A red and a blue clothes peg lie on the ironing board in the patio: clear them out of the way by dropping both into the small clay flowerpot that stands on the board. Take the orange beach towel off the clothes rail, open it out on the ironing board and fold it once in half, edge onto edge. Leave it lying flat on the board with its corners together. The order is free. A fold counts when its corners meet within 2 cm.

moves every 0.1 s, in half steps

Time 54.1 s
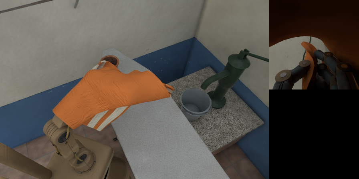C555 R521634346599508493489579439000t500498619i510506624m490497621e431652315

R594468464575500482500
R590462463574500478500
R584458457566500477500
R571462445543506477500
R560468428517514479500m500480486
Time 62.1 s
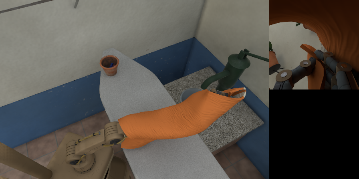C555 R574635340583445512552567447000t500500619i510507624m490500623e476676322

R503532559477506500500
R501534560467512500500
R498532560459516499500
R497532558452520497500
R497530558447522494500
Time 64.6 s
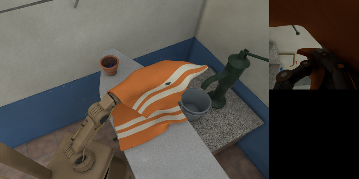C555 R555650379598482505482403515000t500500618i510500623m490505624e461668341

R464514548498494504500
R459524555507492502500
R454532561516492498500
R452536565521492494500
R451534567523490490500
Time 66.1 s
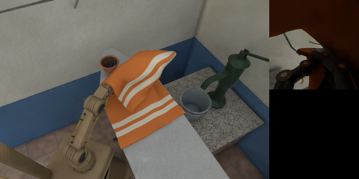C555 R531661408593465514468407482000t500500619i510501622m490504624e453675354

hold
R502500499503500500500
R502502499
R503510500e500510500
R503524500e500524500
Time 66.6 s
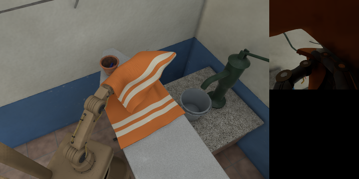C555 R532662408593465514468407481000t500500619i510501622m490504624e453676354

R502538499e499534498
R500550500e500540500
R500546500e500540500
R502538499e499538498
R502538499e500538497
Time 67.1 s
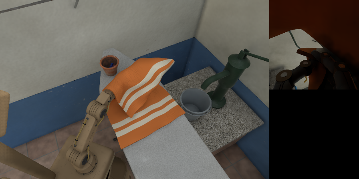C555 R531675408593465514468407481000t500500619i510501622m490504624e453686354

R502540499e502538499
R503538500e500538500
R503534500e500536497
R502532499e500534497
R502522499e499532496
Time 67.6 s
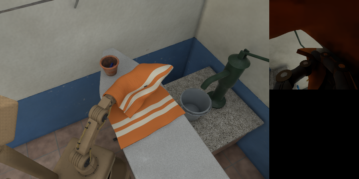C555 R531685408593465514468407481000t500500619i510501622m490504624e453697354

Re500518497
hold
R502502499500498500500
hold
hold
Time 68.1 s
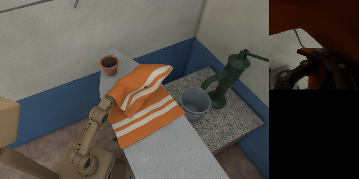C555 R531686408593465515468407481000t500500619i510501622m490504624e453698354

R515522490478510502500
R526544482455520505500
R517546489448522505500
R498538507447520506500
R475530530447516506500
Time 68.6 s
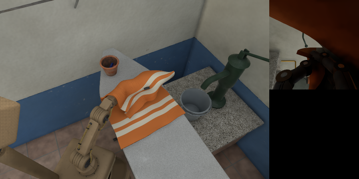C555 R533695407596474512472408526000t500500618i510500622m490505624e454700355

R462526545447512504500i500479486
R465518540447510501500
R479508524446508496500
R495498507445506492500
R508492494445502488500
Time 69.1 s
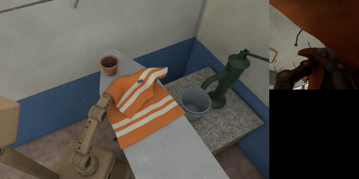C555 R527698415596478516473434570000t500500618i510499622m490505624e450703358

R516488485444498483500
R521486478444494480500
R523488474445490482500
R522492473447490481500
R522498470448492482500
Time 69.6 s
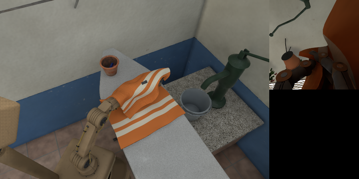C555 R532695409590474536459483590000t500500618i510498621m490505625e453693348

R522502470449494484500
R522506473455496485500i500482487
R518508478460498485500
R512504493466504486500
R506496511472514484500
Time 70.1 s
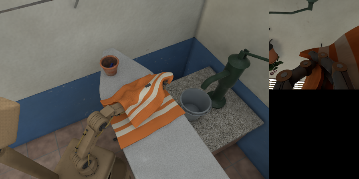C555 R537696404586477545460523589000t500500618i510497621m490506625e455689341

R498494537481528482500
R494494558486540483500
R492498557489540486500
R493502536491526492500
R497502515495514497500
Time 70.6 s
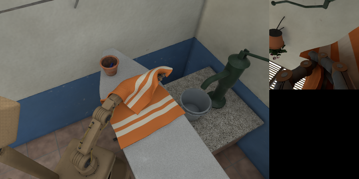C555 R535695415593470522490536593000t500501618i510497621m490506625e455704356

hold
hold
hold
hold
R503500498
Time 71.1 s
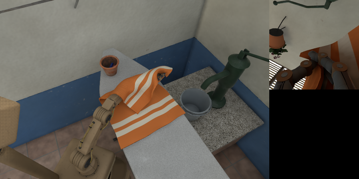C555 R535695415593470521491536593000t500501618i510497621m490506625e456706358

R503500495
hold
hold
hold
hold
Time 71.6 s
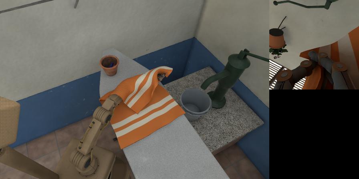C555 R535695415593470521491536593000t500501618i510497621m490506625e456706357

hold
hold
hold
hold
R497508487483496498500
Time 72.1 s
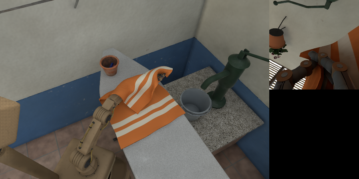C555 R535695415593470521491536593000t500501618i510497621m490506625e456706357

R489520470464490500500
R483528452449486497500
R478534443442484494500
R482532451452486494500
R487522467468492495500
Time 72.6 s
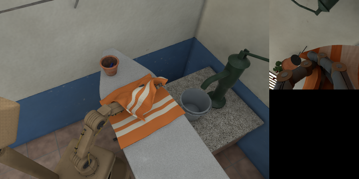C555 R530702404588480543483571568000t500501618i510496621m490506625e452688342

R495512484483496498500
hold
hold
hold
hold
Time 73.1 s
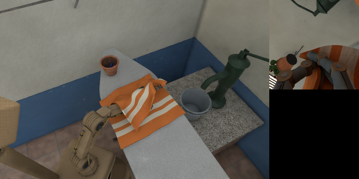C555 R529704402587482546482576563000t500501618i510496621m490506625e451686340

hold
hold
hold
hold
hold
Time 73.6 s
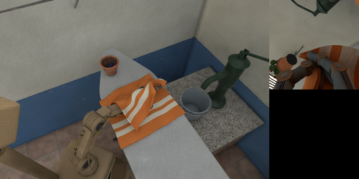C555 R529704402587482546482576563000t500501618i510496621m490506625e451687340

hold
hold
hold
hold
hold
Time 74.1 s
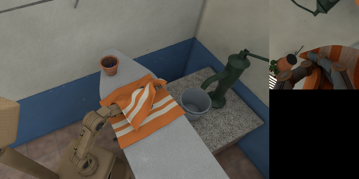C555 R529704402587482546482576563000t500501618i510496621m490506625e451687340

hold
hold
hold
hold
hold
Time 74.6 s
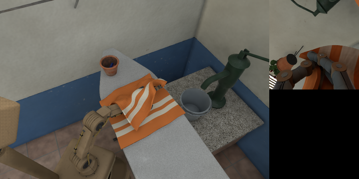C555 R529704402587482546482576563000t500501618i510496621m490506625e451687340

hold
hold
hold
hold
hold
hold
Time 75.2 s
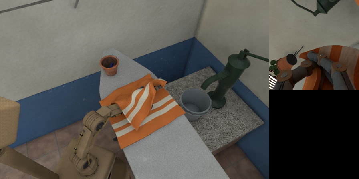C555 R529704402587482546482576563000t500501618i510496621m490506625e451687340

hold
hold
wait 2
R495500514485486497500
R491502525471472495500
R489514521455464495500
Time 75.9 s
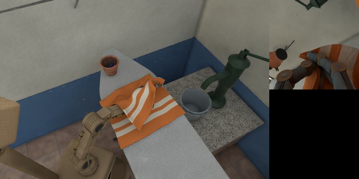C555 R528704405579488560476584548000t500501618i510496620m490506624e451685338

R489528511441462496500
R497534492441472496500
R505532481454484496500
R506520485473492498500
hold
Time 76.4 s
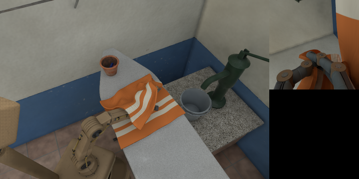C555 R527712403567513573473596508000t500502618i510495620m490506624e451683332

Ri500485489
R501500502499500498500
hold
R500500500499498498500
hold
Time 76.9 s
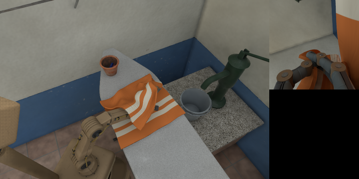C555 R527712403567513573474596507000t500502618i510495620m490506624e451683331

hold
R501500502
hold
hold
hold
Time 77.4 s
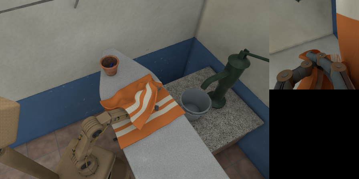C555 R527712404567513573474596508000t500502618i510495620m490506624e452683331

hold
hold
hold
hold
hold
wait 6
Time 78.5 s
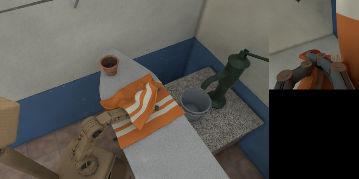C555 R527712404567513573474596508000t500502618i510495620m490506624e452683331

R495492497497494500500
R485482491496488498500
R478478479493482501500
R474480467488480501500t500520485
R476490453482486504500
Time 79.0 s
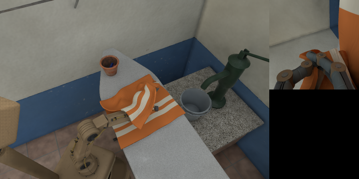C555 R522707399559517579473596500000t500502617i510495620m490506624e448680326

R481502444478492504500
R482510438472494497500
R478516436467496487500
R472518435463494476500
R472516441461492470500
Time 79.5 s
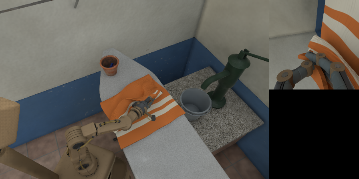C555 R516710381557533575481595474000t500502617i510493619m490506624e437676317

R482510464473494478500i500487490
R495506487487496490500
R500504497
hold
hold
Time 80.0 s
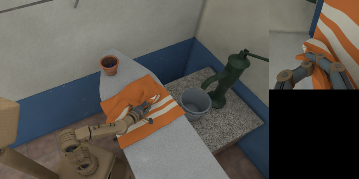C555 R513711376559536573492592461000t500502617i510493618m490506624e433675315

hold
hold
hold
R502502503
hold
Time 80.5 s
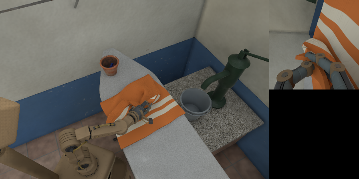C555 R513711376559536573492592461000t500502617i510493618m490506624e433676315

hold
hold
R523502500
R546502500
R564502501502500499500
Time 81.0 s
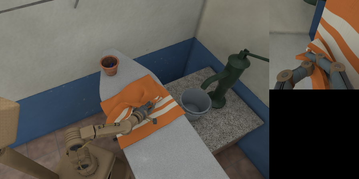C555 R520711376558536573492592461000t500502617i510493618m490506624e437676317

R573500499503500498500
R572500497503498498500
R566500494503498498500
R565502492503498498500
R564502491506498498500
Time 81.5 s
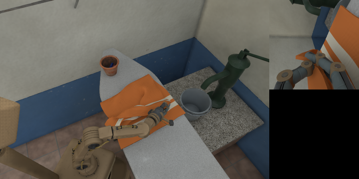C555 R538712375557532575494593465000t500502617i510493618m490506624e454681320

R567504491508496497500
R565506489508496497500
R543506494506500498500
R517502499
hold
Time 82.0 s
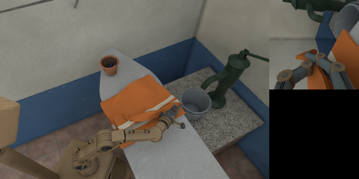C555 R549713373556528578495595469000t500502617i510493619m490506624e466688320

hold
hold
hold
hold
hold
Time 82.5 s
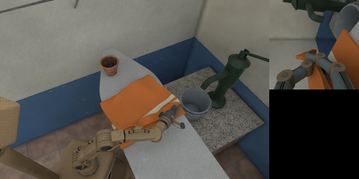C555 R549713373557528578495595469000t500502617i510493619m490506624e466688320

hold
hold
hold
hold
hold
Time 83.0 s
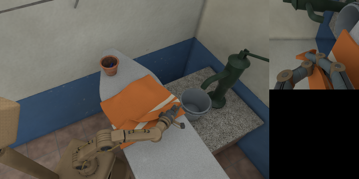C555 R549713373557528578495595469000t500502617i510493619m490506624e465688320

hold
hold
hold
hold
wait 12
R492508509495498509500
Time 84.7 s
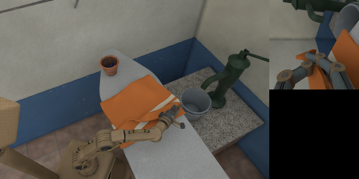C555 R549713373557528578495595469000t500502617i510493619m490506624e465688320

R484516518489500521500
R485518517483510531500
R491514515483522536500
R505500506489532531500
R514490499496538524500
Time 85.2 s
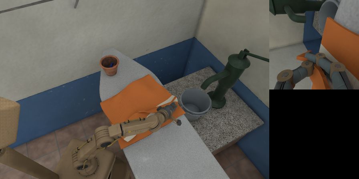C555 R547716376556551565466586462000t500503617i510493619m490506624e464688324

R513490497500528513500
R507494499501512504500
hold
hold
hold
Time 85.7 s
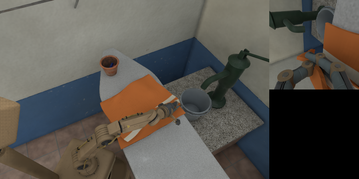C555 R549714376561554557456584467000t500503617i510493619m490506624e464688326

hold
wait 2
R500500500501502502500
hold
hold
R497518487498484507500
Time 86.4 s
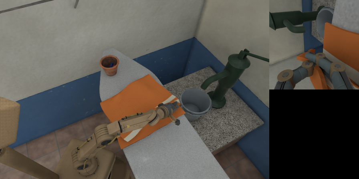C555 R549714376562554557456584468000t500503617i510493619m490506624e464688326

R493532472496468511500
R495524474501466507500
R495510484505472503500
R497504492506482501500
hold
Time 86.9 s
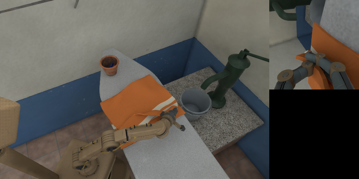C555 R547719371543556571461582459000t500503617i510493618m490505624e470693321

hold
Ri500488491
Rt500511492i500496496m500480488
Rt500492501i500513502m500499496
Rt500477505i500526505m500514499
Rt500473506i500528505m500516499
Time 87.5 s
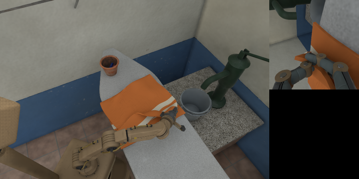C555 R547719371542556571461582459000t500502614i510494616m490515624e471693321

Rt500468508i500535507m500512499
Rt500463509i500541508
Rt500457509i500545508m500502500
R501500502499500498500t500452509i500551507m500499500
Rt500450509i500557506
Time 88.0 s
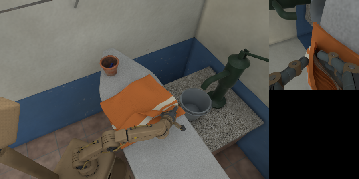C555 R547719371543556571461582459038t500472622i510524623m490523623e471693321

Rt500470503i500535501
Rt500508501i500499501
Rt500520500i500493501
Rt500519499i500491501
Rt500510499i500491501
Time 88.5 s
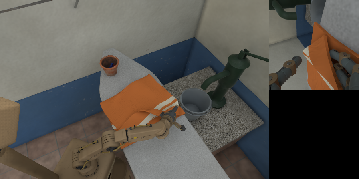C555 R547719371543556571461582458037t500474622i510529623m490522623e470693321

Ri500492500
Rt500502500
hold
hold
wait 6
R518498494504510499500
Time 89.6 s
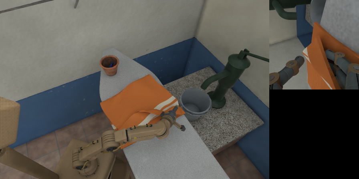C555 R547719371544555571461583459031t500477622i510522623m490522623e471693321

R538496483510522497500
R555494472515534496500
R561492465516538495500
R551490465512530493500
R534484468509518493500
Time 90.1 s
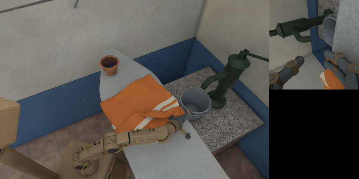C555 R561717362564545563457588481031t500477622i510522623m490522623e472694320

R511470469506508495500
R494456467505502496500
R484444467503500495500
R481438469505500493500
R478438479505502493500
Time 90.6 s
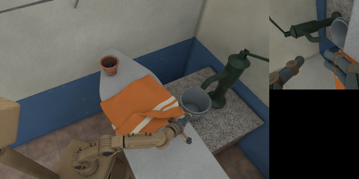C555 R558703353567538563461591487031t500477622i510522623m490522623e468690315

R475442491505502493500
R468440507506502495500
R462440522506502495500
R459446529505500493500
R465454530505498493500
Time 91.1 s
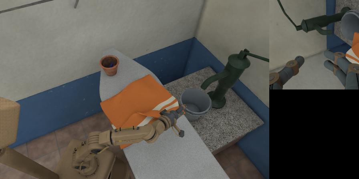C555 R550688356570532564466594492031t500477622i510522623m490522623e458683316

R477470523
R490486510502498499500
R498496504
hold
hold
R501500502
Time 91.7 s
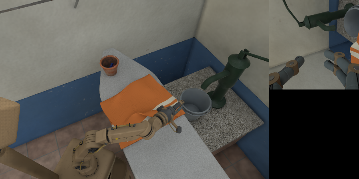C555 R546683359570529565467594493031t500477622i510522623m490522623e456682316

R502498503503500500500
R509484511516506500500
R515466519530512502500
R520448525548518506500
R521436530562522508500
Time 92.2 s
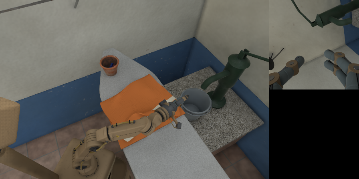C555 R550674363576513563465591523031t500477622i510522623m490522623e456682318

R517436525569522510500
R515440516570522511500
R516450508568522513500
R516460500568522515500
R515470493566524517500
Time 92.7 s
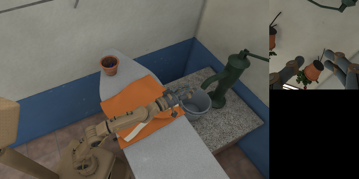C555 R554660365588487545467551579031t500477622i510522623m490522623e456682322

R514480489566526517500
R509490485566526517500
R502496483565526515500
R496504488567522514500
R489514496569518517500
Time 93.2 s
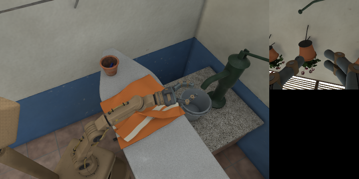C555 R555658361597483516482495598031t500477622i510522623m490522623e455683327

R484518502569516517500
R479522509569514517500
R474528513568514518500
R470534513568516518500
R465540517569516520500
